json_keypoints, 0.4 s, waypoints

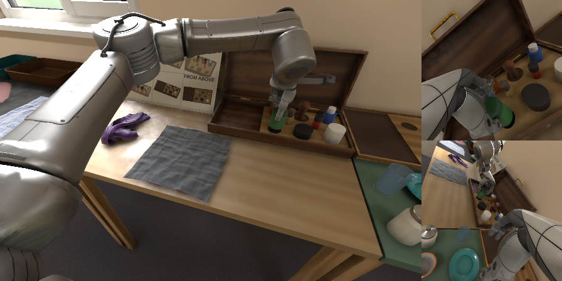R 539 -437 224, 0 0 -100, 62 79 0, 67, tips 12 9 134, 26 92 136, 7 93 135, -11 44 71. L 692 -35 92, 1 1 -100, -100 0 -1, 36, tips 14 -23 134, 26 -75 135, 7 -75 135, -11 -46 60. Base. Head 17 41. Camera 136 22 431, 71 22 -66, 29 -96 0
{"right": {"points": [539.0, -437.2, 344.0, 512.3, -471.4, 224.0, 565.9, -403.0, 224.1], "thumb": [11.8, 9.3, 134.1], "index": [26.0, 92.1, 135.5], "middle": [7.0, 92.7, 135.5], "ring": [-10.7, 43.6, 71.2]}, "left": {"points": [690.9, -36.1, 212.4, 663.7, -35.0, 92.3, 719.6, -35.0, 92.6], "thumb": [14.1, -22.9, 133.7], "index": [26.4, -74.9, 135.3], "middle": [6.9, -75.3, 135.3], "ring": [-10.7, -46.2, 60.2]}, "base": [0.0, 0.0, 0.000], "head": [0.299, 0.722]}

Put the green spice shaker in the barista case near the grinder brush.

{"right": {"points": [538.9, -437.0, 344.1, 512.1, -471.4, 224.1, 566.0, -402.6, 224.2], "thumb": [11.6, 9.0, 134.3], "index": [26.0, 92.3, 135.5], "middle": [6.9, 92.8, 135.5], "ring": [-10.7, 43.2, 70.6]}, "left": {"points": [690.3, -35.7, 201.8, 670.4, -34.7, 81.7, 711.6, -34.8, 81.9], "thumb": [16.1, -45.9, 127.6], "index": [23.9, -62.6, 132.3], "middle": [6.5, -64.7, 131.9], "ring": [-10.7, -45.8, 60.3]}, "base": [-0.1, 0.0, 0.000]}
